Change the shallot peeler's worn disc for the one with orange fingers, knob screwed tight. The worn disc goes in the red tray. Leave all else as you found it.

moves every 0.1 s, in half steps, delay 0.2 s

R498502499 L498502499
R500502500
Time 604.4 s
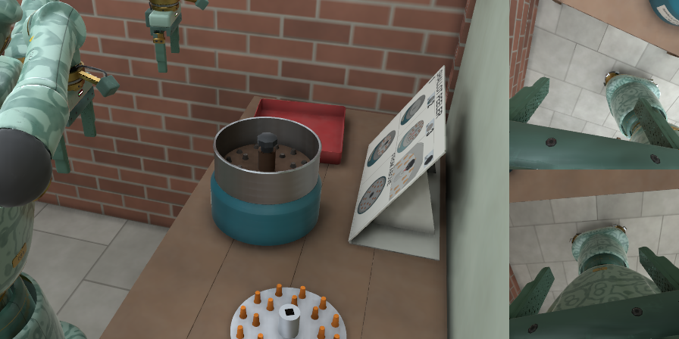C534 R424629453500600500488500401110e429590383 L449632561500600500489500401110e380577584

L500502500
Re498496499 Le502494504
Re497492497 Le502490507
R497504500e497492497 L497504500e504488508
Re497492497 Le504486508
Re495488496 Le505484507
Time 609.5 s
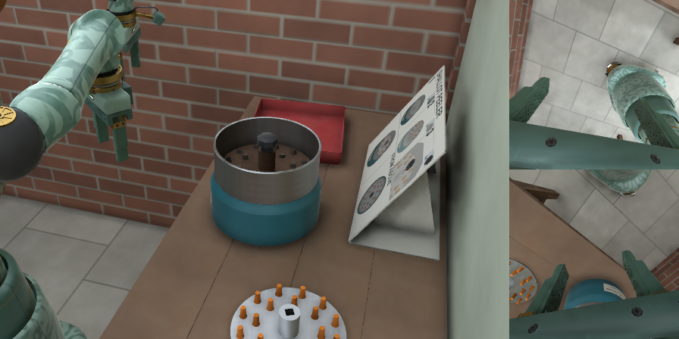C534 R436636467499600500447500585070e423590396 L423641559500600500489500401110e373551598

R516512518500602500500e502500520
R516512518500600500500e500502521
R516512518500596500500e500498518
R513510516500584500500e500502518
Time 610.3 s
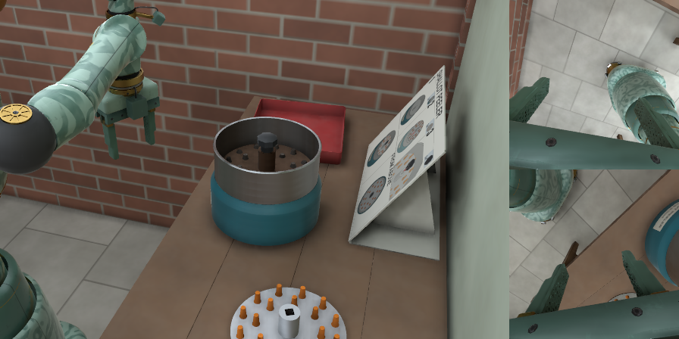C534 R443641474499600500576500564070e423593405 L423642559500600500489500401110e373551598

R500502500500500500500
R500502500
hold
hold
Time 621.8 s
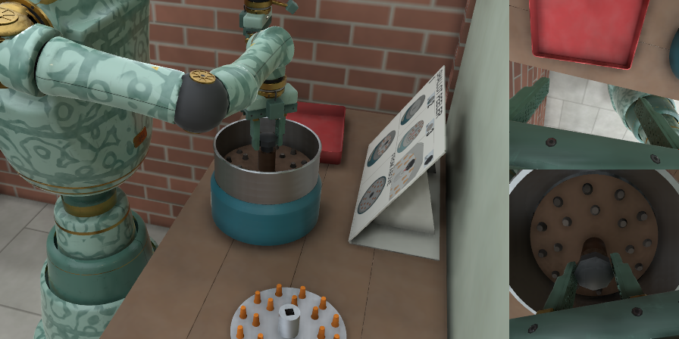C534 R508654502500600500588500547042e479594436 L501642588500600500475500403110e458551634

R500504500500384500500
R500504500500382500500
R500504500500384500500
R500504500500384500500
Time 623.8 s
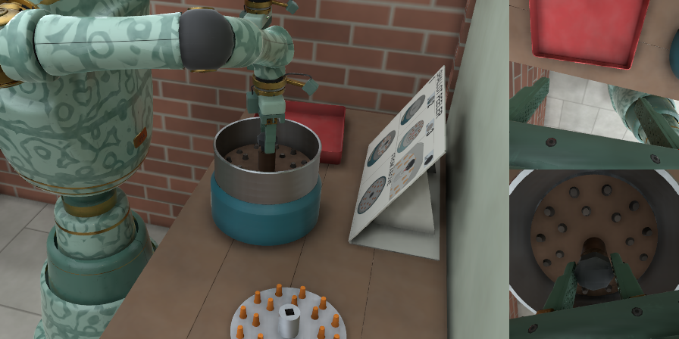C534 R508654502500600500525500403042e481572441 L501642588500600500475500403110e458551634

R497504500499500502500
hold
hold
R498504499500550500512
R498504499500600500500
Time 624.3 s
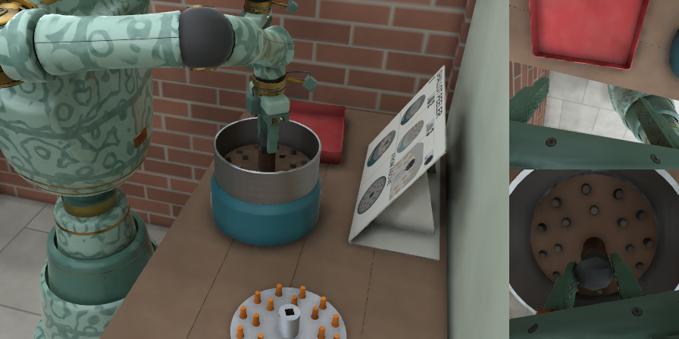C534 R508654502500600500535500406042e481571441 L501642588500600500475500403110e458551634

R497504500500618500500
R500502500500618500500
R500500500500616500500
R498502499500618500500
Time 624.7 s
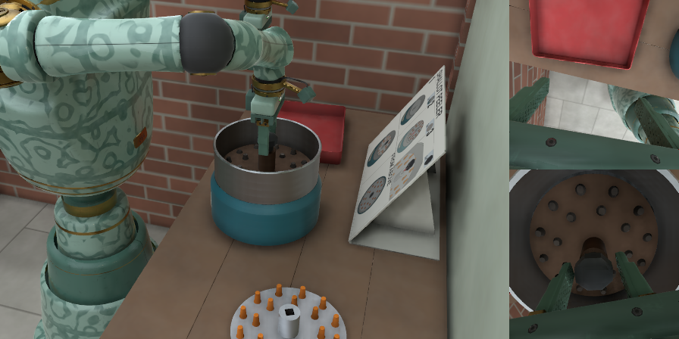C534 R508654502500600500465500406054e481573441 L501642588500600500475500403110e458551634

R500502500500616500500
R500500500500616500500
R500502500498616499500e499520492
R497502500498616499500
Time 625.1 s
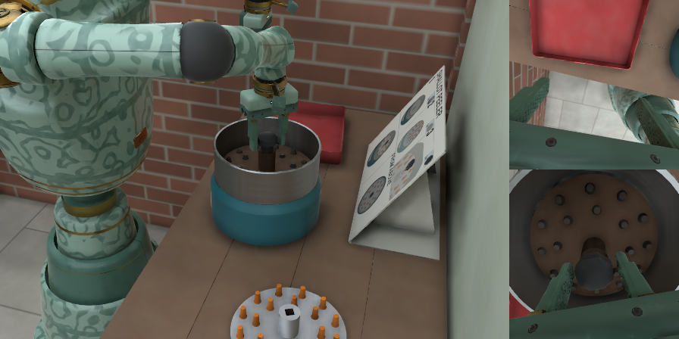C534 R508654502500600500405500470054e481576440 L501642588500600500475500403110e458551634

R497502500501614498500
R500502500501616498500
R500502500500616500500
R500502500500616500500
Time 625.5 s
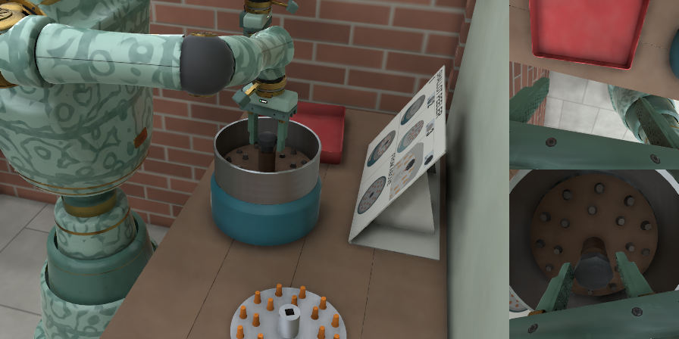C534 R508654502500600500417500556054e481580438 L501642588500600500475500403110e458551634

R500502500498616499500
R498502499498616499500
R499502502500616500500
R500502500500616500500e495530496
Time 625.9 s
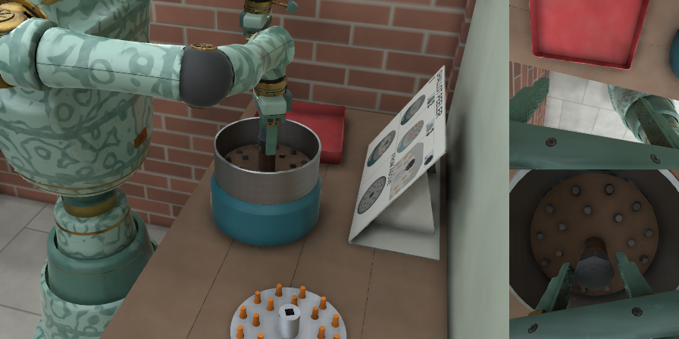C534 R508654502500600499492501600054e481584437 L501642588500600500475500403110e458551634

R500502500500616500500
R498502499500616500500
R498502499498616499500
R500502500498616499500
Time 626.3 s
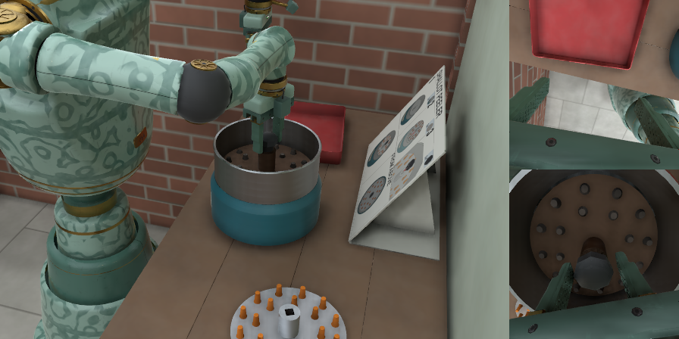C534 R508654502500600500573500568054e480590437 L501642588500600500475500403110e458551634

R499502502500616500500
R500502500500598500477
R498502499500514500500
R500502500501428498500
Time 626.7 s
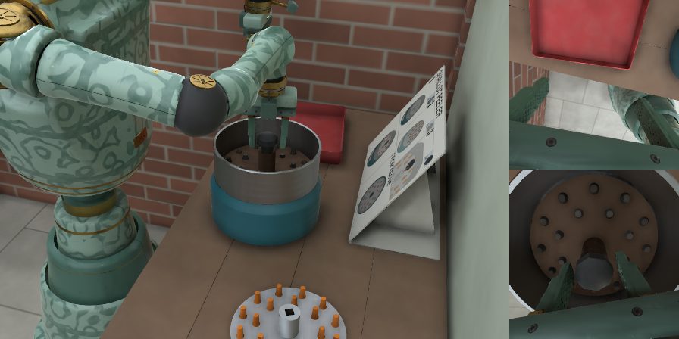C534 R508654502500600499599500487054e479596437 L501642588500600500475500403110e458551634

R500502500501390498500
R500502500500384500500
R500502500500382500500e504476501
R500502500500382500500
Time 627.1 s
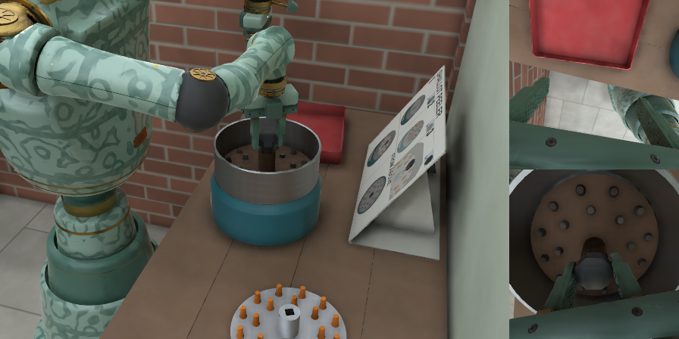C534 R508654502500600500597500526042e479594437 L501642588500600500475500403110e458551634

R500502500500384500500
R500502500500384500500
R500502500500384500500
R500502500500384500500
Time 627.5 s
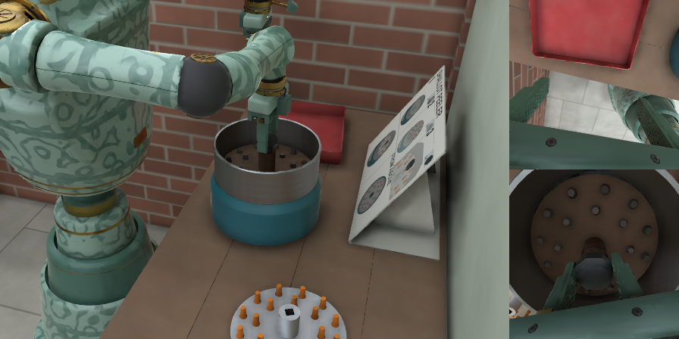C534 R508654502500600499529501596042e480588437 L501642588500600500475500403110e458551634

R500502500500384500500
R500502500500384500500
R500502500500384500500
R500502500500384500500
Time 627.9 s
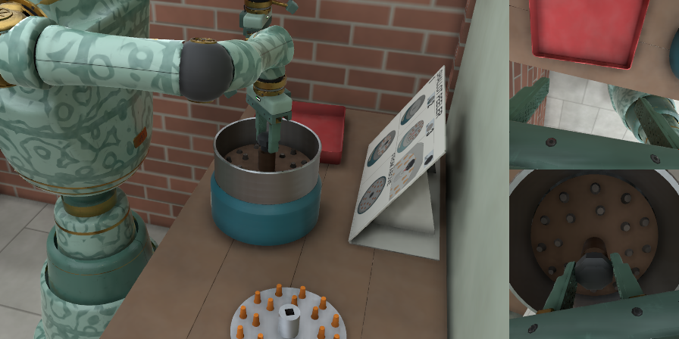C534 R508654502500600499453501588042e481582438 L501642588500600500475500403110e458551634

R500502500500384500500
R499502502499382502500e500488506
R499504502499384502500
R499504502499384502500
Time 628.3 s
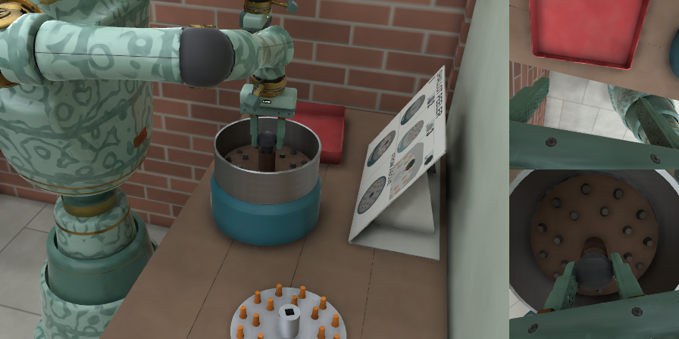C534 R508654502500600500400501506042e481577439 L501642588500600500475500403110e458551634

R499504502499382502500
R497504500499384502500
R497504500499384502500
R497504500499384502500
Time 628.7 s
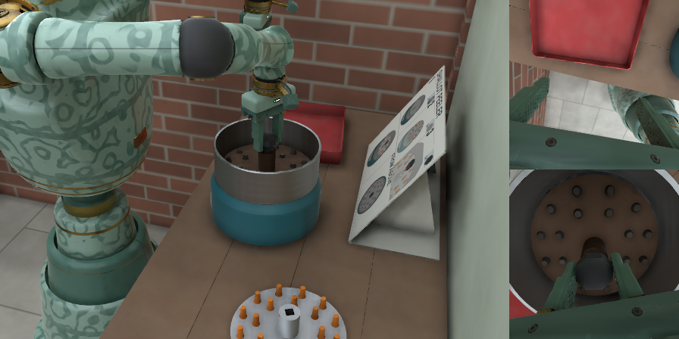C534 R508654502501600500433500426042e481574440 L501641588500600500475500403110e458551634

R497504500499384502500
R497504500499392502500
R498504499499432502500
hold
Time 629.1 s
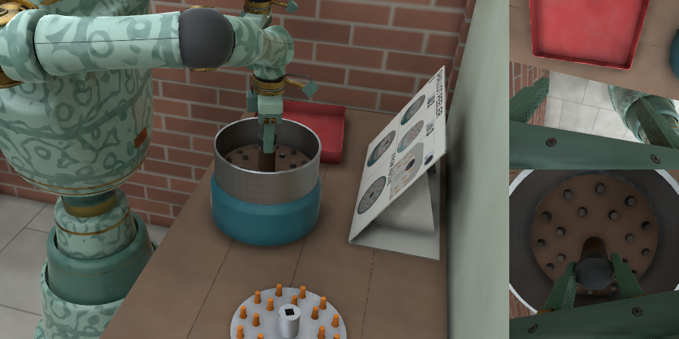C534 R508654502500600500515500401042e481571441 L501642588500600500475500403110e458551634

hold
hold
R498504499497550500512
R498504499497600500500
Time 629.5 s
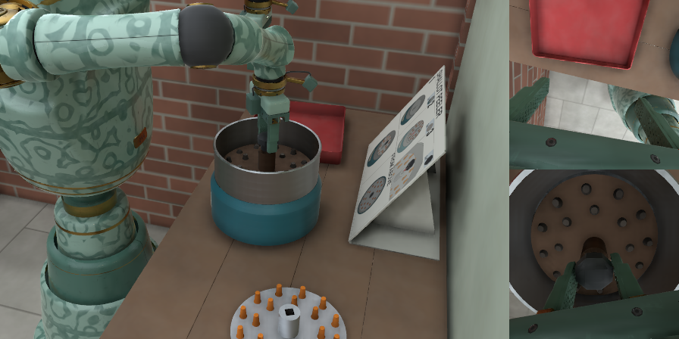C534 R508654502500600500534500406042e481571442 L501642588500600500475500403110e458551634

R497504500498618499500
R499502502498618499500e499516492
R498500499500616500500
R501500498500616500500
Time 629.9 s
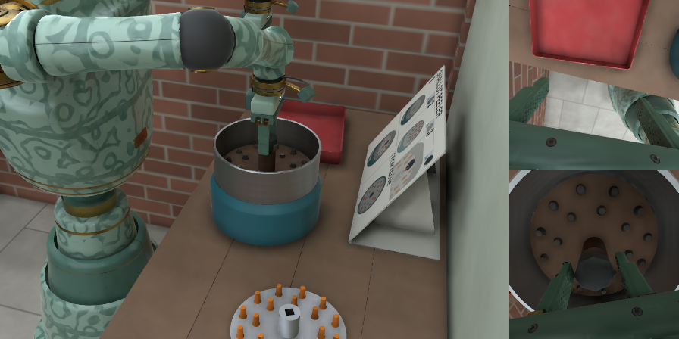C534 R508654502500600499464500407054e481572441 L501642588500600500475500403110e458551634

R500502500500616500500
R500502500501616498500
R498502499501616498500
R498502499500616500500
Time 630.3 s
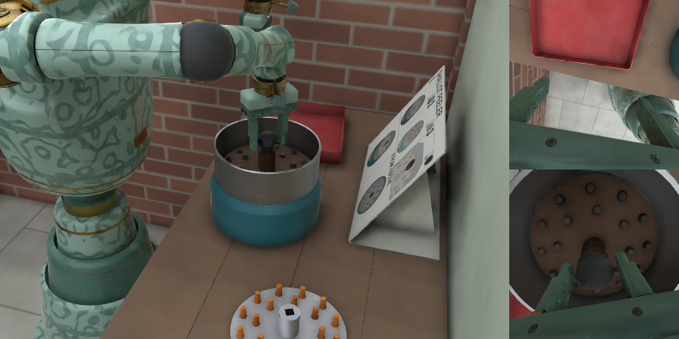C534 R508654502500600499405500470054e481576440 L501642588500600500475500403110e458551634

R499502502500616500500
R499502502498616499500
R500502500498618499500
R500502500500616500500e498526493
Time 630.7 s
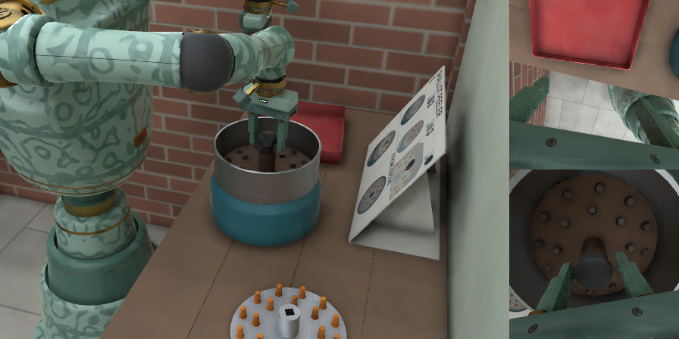C534 R508654502500600500411500546054e481579439 L501642588500600500475500403110e458551634

R498502499500616500500
R498502499500616500500
R500500500498616499500
R500502500498616499500
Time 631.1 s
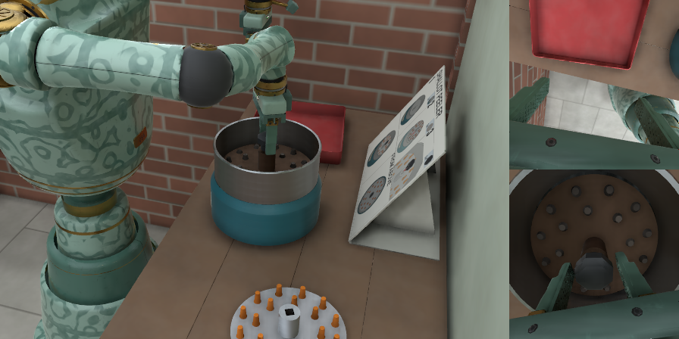C534 R508654502500600500492500600054e481584437 L501642588500600500475500403110e458551634

R499502502501616498500
R500502500501616498500
R498502499500616500500
R498502499500616500500e494532500
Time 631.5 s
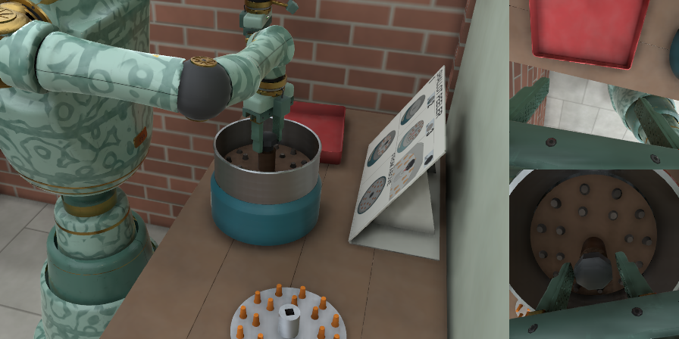C534 R508654502500600500565500576054e480589437 L501642588500600500475500403110e458551634

R500502500500614500500
R500502500500600500478
R500502500500516500500
R499502502500428500500
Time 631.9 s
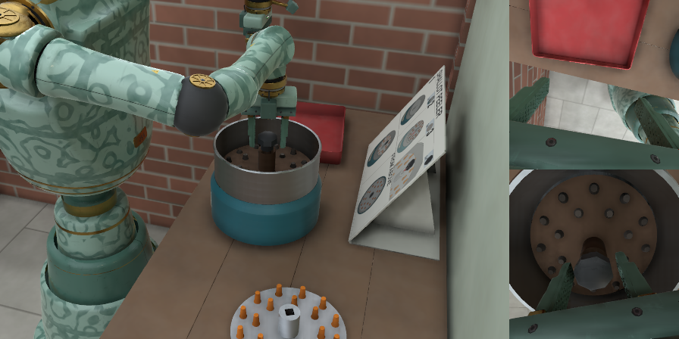C534 R508654502500600500599500487054e479596436 L501642588500600500475500403110e458551634

R500502500500390500500
R500502500498382499500
R500502500498382499500
R500502500500382500500
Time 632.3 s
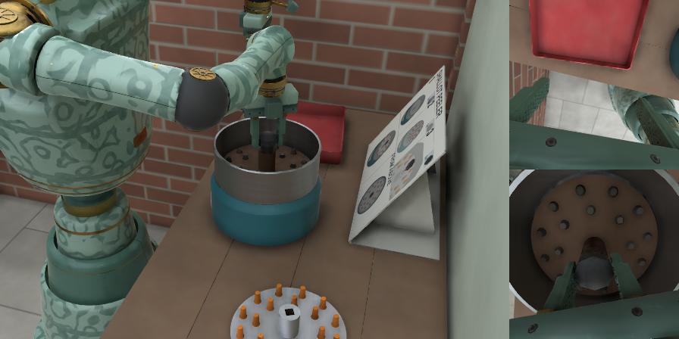C534 R508654502500600500593500537042e479593436 L501642588500600500475500403110e458551634

R500502500500382500500
R500502500500384500500
R500502500500384500500e502482501
R500502500500382500500
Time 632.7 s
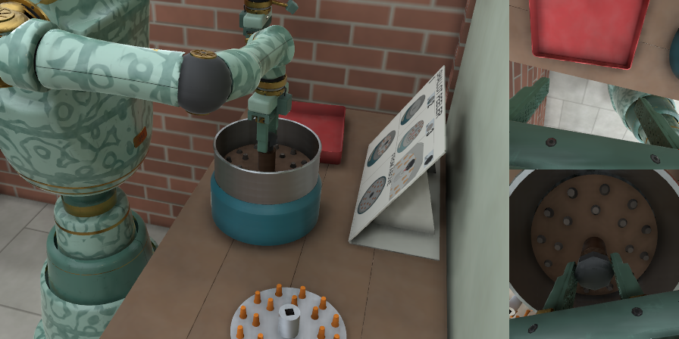C534 R508654502500600500529500596042e480587437 L501642588500600500475500403110e458551634

R500504500500384500500
R500504500500384500500
R500504500500384500500
R500504500500384500500
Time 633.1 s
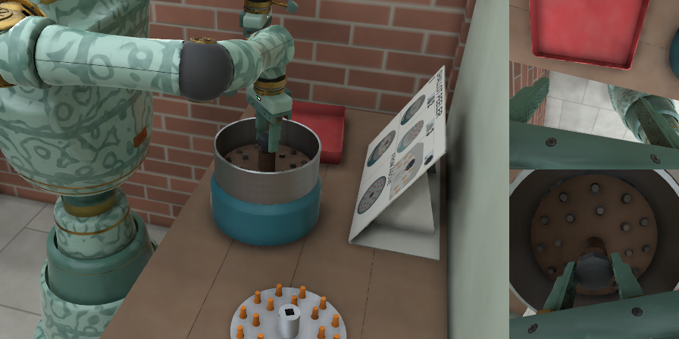C534 R508653502500600500452500588042e481582438 L501642588500600500475500403110e458551634

R500504500500384500500
R500504500500382500500
R500504500500382500500
R500504500500384500500
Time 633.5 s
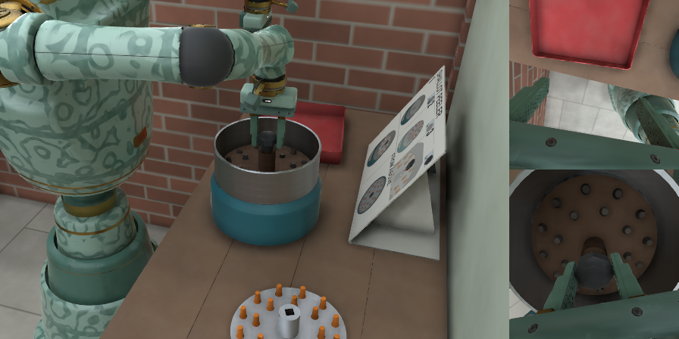C534 R508653502500600500400500507042e481577439 L501642588500600500475500403110e458551634

R499504502500384500500
R497504500499384502500
R497504500499382502500
R498504499499384502500
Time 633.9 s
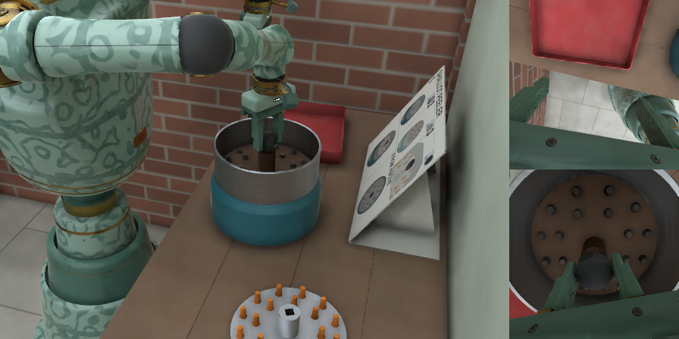C534 R508653502500600500433500426042e481573440 L501642588500600500475500403110e458551634

R498504499499384502500
R498504499499392502500e500498503
R498504499499432502500
hold
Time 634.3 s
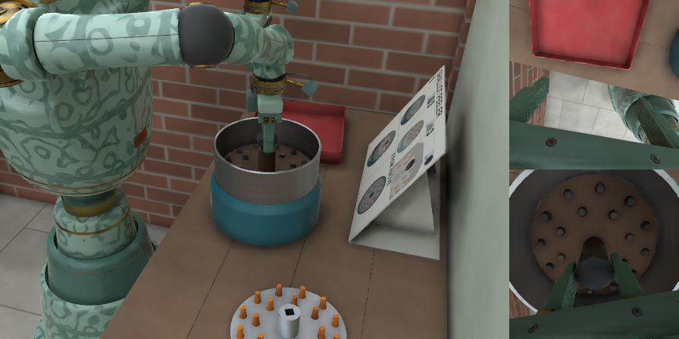C534 R508653502500600500515500401042e481570442 L501642588500600500475500403110e458551634

hold
hold
R498504499500550500512
R498504499500600500500
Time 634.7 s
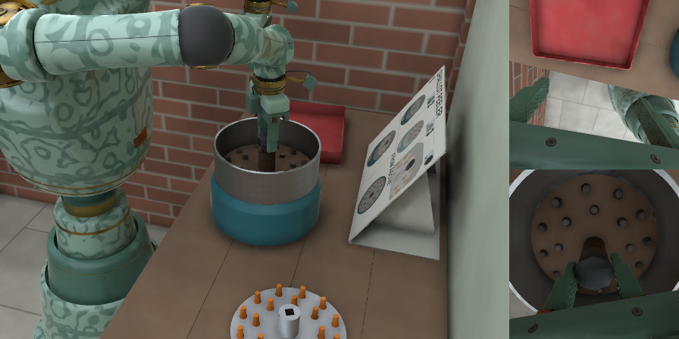C534 R508653502500600500534500406042e481571441 L501642588500600500475500403110e458551634

R497504500499616502500
R499502502499618502500
R500500500498618499500
R500502500498616499500
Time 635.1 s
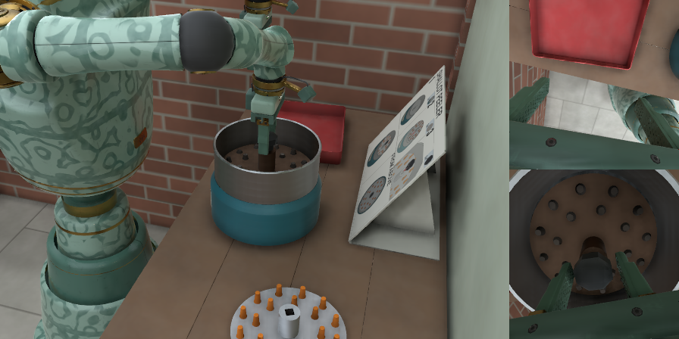C534 R508654502500600500464499407054e481572441 L501642588500600500475500403110e458551634

R500502500501616498500
R500502500501616498500
R498502499500616500500e499520492
R498502499500616500500
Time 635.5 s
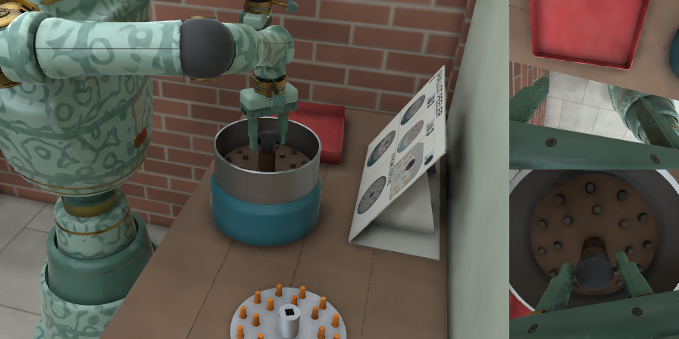C534 R508654502500600500405500470054e481575440 L501642588500600500475500403110e458551634

R500502500498616499500
R499502502498616499500
R500502500501616498500
R498502499501614498500
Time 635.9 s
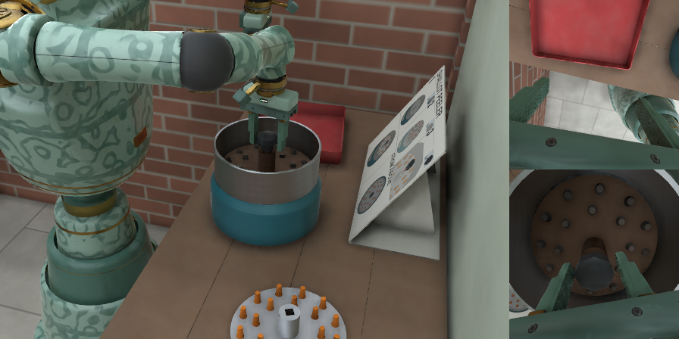C534 R508654502500600499417500556054e481579439 L501642588500600500475500403110e458551634

R498502499500616500500
R499502502500618500500
R500502500498616499500e497528495
R500502500500614500500
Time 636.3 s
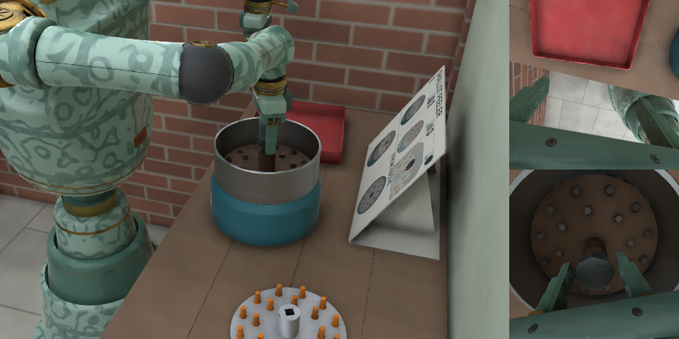C534 R508654502500600500492500600054e481583437 L501642588500600500475500403110e458551634

R500502500500616500500
R500502500500618500500
R499502502500618500500
R498502499498616499500
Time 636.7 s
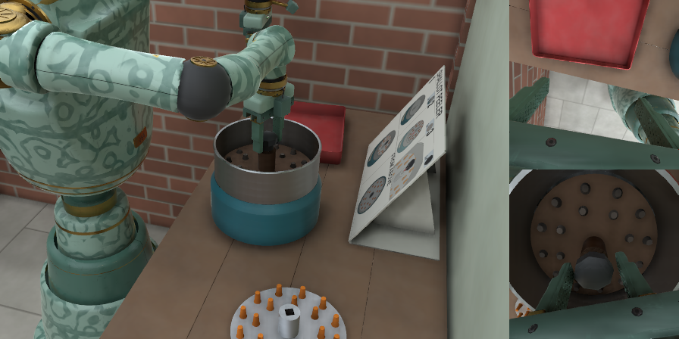C534 R508654502500600500565500576054e480589437 L501642588500600500475500403110e458551634

R498502499498614499500
R500502500500600500478
R500502500500516500500
R500502500500428500500
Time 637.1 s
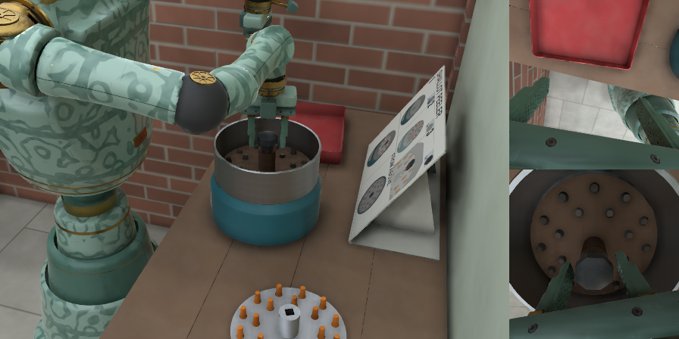C534 R508654502500600499599500487054e479595436 L501642588500600500475500403110e458551634

R500502500500390500500
R500500500500382500500
R500500500500382500500
R500500500500382500500
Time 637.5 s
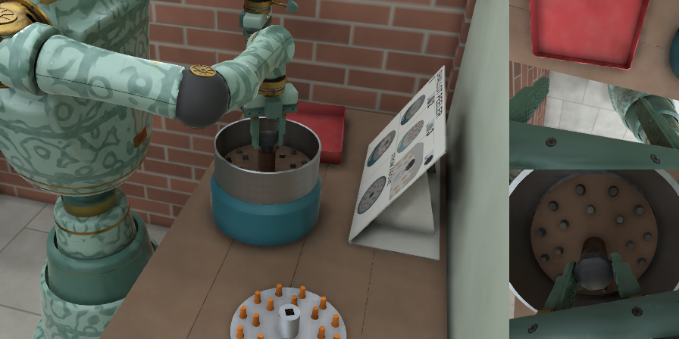C534 R508654502500600499597500526042e480592437 L501642588500600500475500403110e458551634

R500500500500382500500e503478503
R500500500500384500500
R500498500500384500500
R500498500500382500500
